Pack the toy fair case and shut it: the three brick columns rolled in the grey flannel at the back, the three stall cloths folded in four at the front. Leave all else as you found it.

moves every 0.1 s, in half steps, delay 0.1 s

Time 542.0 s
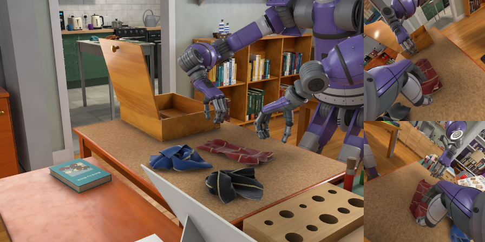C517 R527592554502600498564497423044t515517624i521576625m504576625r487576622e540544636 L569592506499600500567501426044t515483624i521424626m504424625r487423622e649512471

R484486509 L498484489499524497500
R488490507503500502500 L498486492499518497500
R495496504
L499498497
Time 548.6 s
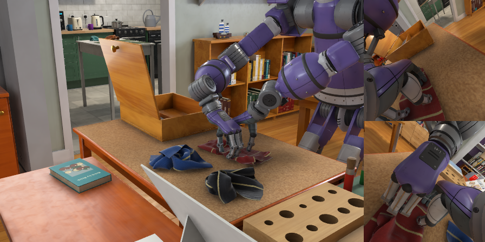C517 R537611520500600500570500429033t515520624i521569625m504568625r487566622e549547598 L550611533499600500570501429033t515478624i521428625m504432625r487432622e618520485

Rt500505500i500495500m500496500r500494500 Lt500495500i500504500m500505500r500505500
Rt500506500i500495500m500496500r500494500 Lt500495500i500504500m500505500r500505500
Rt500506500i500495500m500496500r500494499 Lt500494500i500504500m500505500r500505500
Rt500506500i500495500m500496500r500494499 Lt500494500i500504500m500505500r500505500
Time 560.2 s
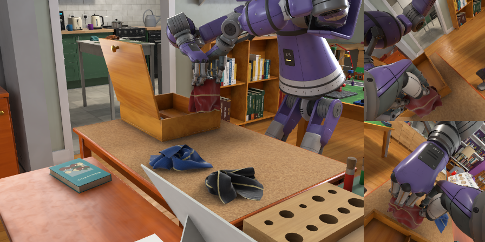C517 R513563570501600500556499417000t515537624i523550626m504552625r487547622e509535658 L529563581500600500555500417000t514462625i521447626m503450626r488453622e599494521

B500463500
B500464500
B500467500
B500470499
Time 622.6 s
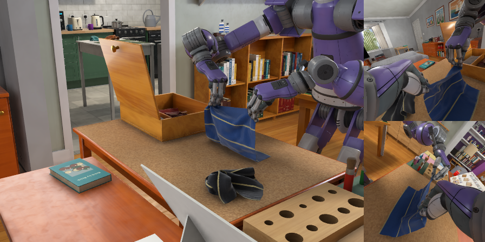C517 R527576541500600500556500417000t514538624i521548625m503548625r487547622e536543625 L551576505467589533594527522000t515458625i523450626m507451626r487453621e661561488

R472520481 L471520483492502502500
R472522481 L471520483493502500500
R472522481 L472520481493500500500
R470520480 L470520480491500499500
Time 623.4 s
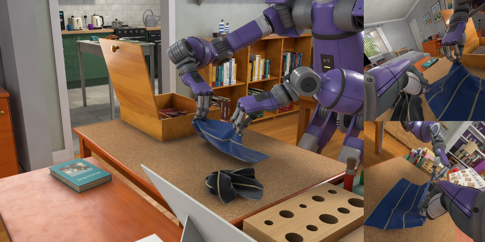C517 R516584533500600500556500417000t514538624i521548625m503548625r487547622e537542613 L540584497468592524594528517000t515458625i523450626m507451626r487453621e651561489

hold
hold
R500502500
hold
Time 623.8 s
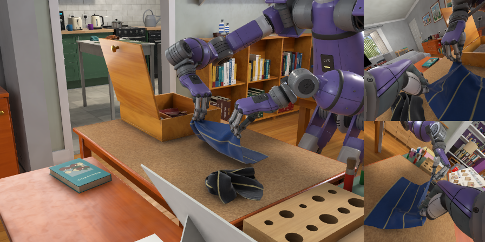C517 R515585533500600500556500417000t514538624i521548625m503548625r487547622e537542613 L539585497468592523594529516000t515458625i523450626m507451626r487453621e651561489

hold
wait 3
R503500502500498500500 L505502506498500499500
R508502506 L512504511496498499500
R514506512500498500500 L520506516494498498500
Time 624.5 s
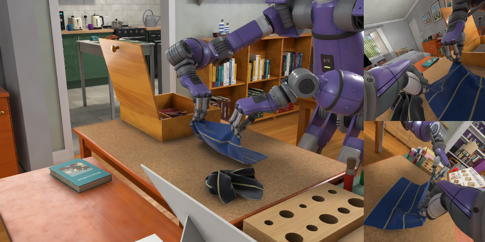C517 R516585533500600500556500417000t514538624i521548625m503548625r487547622e537542613 L540585498468592522594529517000t515458625i523450626m507451626r487453621e652562489

R519506515500498500500 L525508520492496497500
R520506516500496500500 L528510524491496496500
R520508516 L528510524491496496500
R519510515500496500500 L527510521491498496500
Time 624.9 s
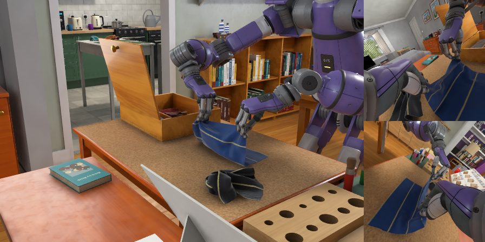C517 R520587536500600500558500419000t514538624i521548625m503548625r487547622e537545618 L546587502470594516595528517000t515458625i523450626m507451626r487453621e656564491

R520512516 L527512521491498496500
R520514516501496498500 L526516522492496497500
R519516518 L523516523491496499500
R519518518500498500500 L523518520491498499500
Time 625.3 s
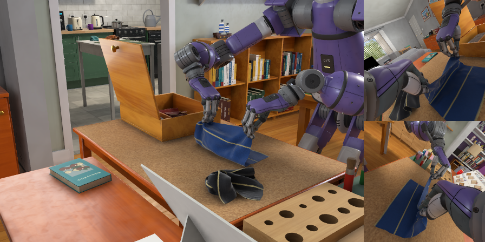C517 R524590540500600500560500420000t514538624i521548625m503548625r487547622e539547622 L551590506471595509595527518000t516458625i523450626m507451626r487453621e660567494

R519520518500498500500e505506525 L523520520491498499500
R520522516500496500500 L523522520493498500500
R519522518500496500500 L523522520493498500500m498510495
R520522516500496500500 L523524520493498500500
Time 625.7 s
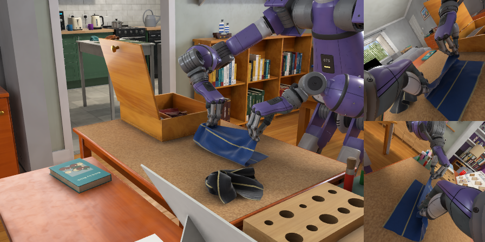C517 R528594543500600500562500421000t514538624i521548625m503548625r487547622e540549627 L556594510471596503594528518000t515457625i523450626m505452626r487453621e665569498

R520522516500496500500 L521524519492500502500
R520524516500496500500 L521526519492500502500
R518526517 L519526518492500502500
R518526517498496499500 L519526518493498503500
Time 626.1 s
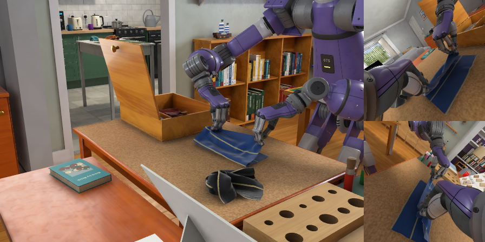C517 R532599547500600500563500423000t514538624i521548625m503548625r487547622e542551631 L560599513470595497594530517000t516457624i523449626m503454625r487453621e670572503

R516528516496496495500 L519526515494498501500
R516530516493498493500 L517528514
R513530513491500492500 L514528512
R509524511490500493500 L509524508
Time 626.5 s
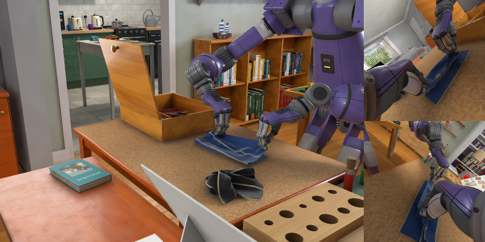C517 R535605550504600496564494424000t514538624i521548625m503548625r487547622e545554634 L563605516470595495594531517000t516457624i523449626m503454625r487453621e674573507

R507518507492500494500 L505516506
R502510504 L505508503
hold
R500500500
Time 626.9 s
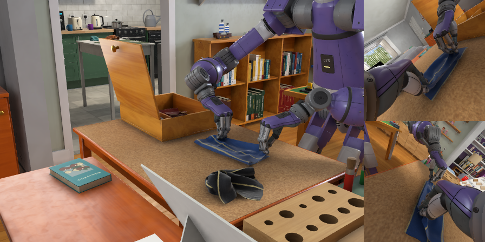C517 R536607551506599492564490424000t514538624i521548625m503548625r487547622e546555636 L565607517470595495594531517000t516457624i523449626m503454625r487453621e676574509

L498500499
hold
hold
R501502498 L500502500
R501504498 L500504500
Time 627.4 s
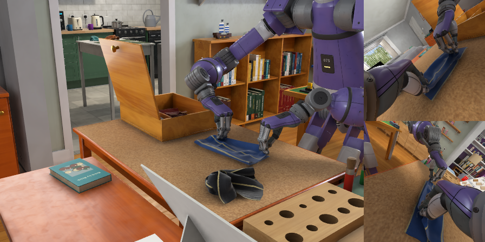C517 R536607550506599492564490424000t514538624i521548625m503548625r487547622e546555636 L564607517470595495594531517000t516457624i523449626m503454625r487453621e675574509

R504506498 L502508501
R504508498 L502510501
R504510498 L502512501
R502510497 L502512501
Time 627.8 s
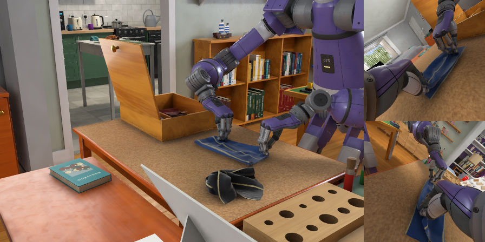C517 R537609550506599492564490424000t514538624i521548625m503548625r487547622e547556636 L565609517470595495594531517000t516457624i523449626m503455625r487453621e676574509

R501508498 L502510501
R503506499 L500506500
R502504501
L501502498
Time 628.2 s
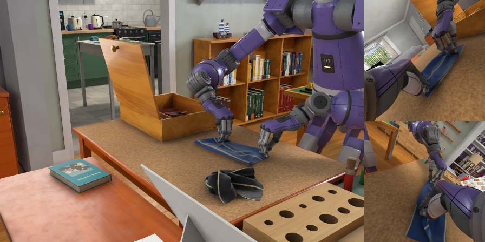C517 R537610550506599492564490424000t514538624i521548625m503548625r487547622e547556635 L565610517470595495594531517000t516457624i523449626m503455625r487453621e676574510

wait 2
Rt505528487m502492496 L500502500
R499502502t504519492i499491496m501499498r499506500
R495502504t502500498i500509501m500512500r500513500
R494500505t501487500i500515500m500517500r500522500
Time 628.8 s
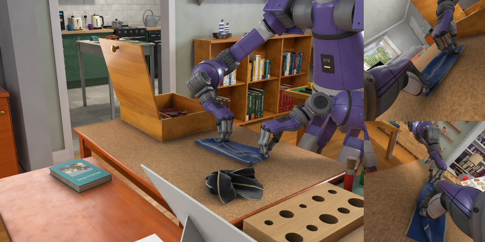C517 R537610550506599492564490424000t514539624i522549625m504550625r487550622e547556635 L565610517470595495594531517000t516457624i523449626m503454625r487453621e676574510

R495498504t501483501i499520501m500515500
R497500505i499518499m500513500r500512500
R497500505t500493500i499509500m500507500
R497500505t500499500
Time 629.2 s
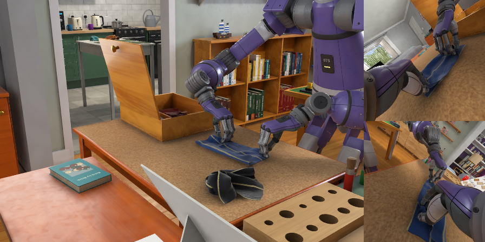C517 R536610551506600492564490424030t515524625i521570625m504568625r487570622e547556636 L565610517470595495594531517000t516457624i523449626m503454625r487453621e676574510

R495500504i500499500
R495500504
R495500504
R497500505
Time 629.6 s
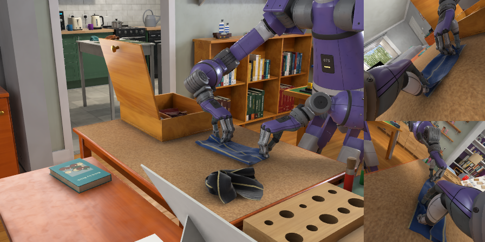C517 R535610552506599492564490424031t515524624i521570625m504570625r487571622e547556636 L565610517470595495594531517000t516457624i523449626m503454625r487453621e676574510

R497502505
R497502505
R497502505
R498502503t500499500
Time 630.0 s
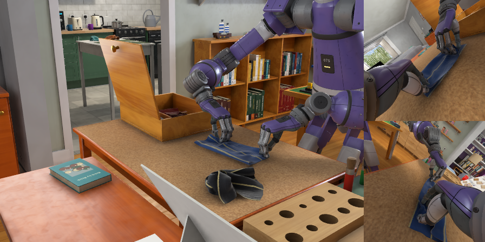C517 R534610553506599492564490424030t515525624i521570625m504570625r487571622e547556637 L565610517470595495594531517000t516457624i523449626m503454625r487453621e676574510

hold
Rt500498500
Rt500497500
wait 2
R500496500t501493500i500503500m500503500r500503500 L500500500m502506496
R500492500t501489500i500506500m500506500r500506500 L503498499t502482491i497511495m501501498r500495501
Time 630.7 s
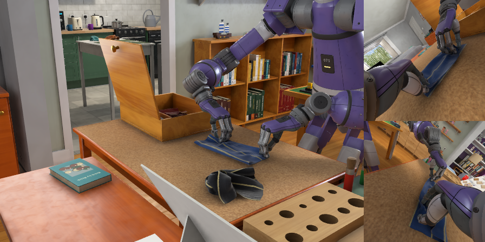C517 R534610553506600492564490424032t515523624i521570625m504571625r487571622e547556637 L565610517470595495594531517000t516457624i523449626m503454625r487453621e676574510

R497488501 L503496499t500501498i498496499m501488501r500488501
R498486499t500497500 L502494501t499515500i498485500m500483501r500485500
R500486500t499502500 L500492500499500502500t500518501i499485500m501483501r500485500
R500486500 L502494501t500518501i498485500m501486500r500489500
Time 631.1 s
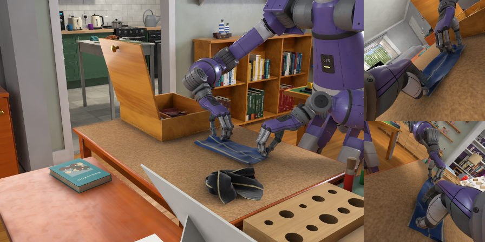C517 R534608553506600492564490424045t515516624i521576625m504576625r487577622e546555638 L565609517470595495594531517014t515467624i522438626m503439626r487438622e677574510

R500486500 L503494499t500508501i499494500m501493500
R500486500 Lt500501500i499499500
R500492500 L500496500
hold
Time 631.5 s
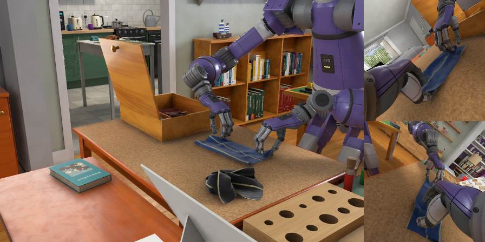C517 R534605553506600492564490424043t515517624i521576625m504576625r487577622e546554638 L566608517469595494594531517027t515474625i521432626m504432625r487432622e677574509

hold
hold
R498492499 L503490499t500505500i500495500m500496500r500495499
R496482499 L504480501500502500500t500509500i500491500m500492500r500491499
R491472499 L504470501499506497500
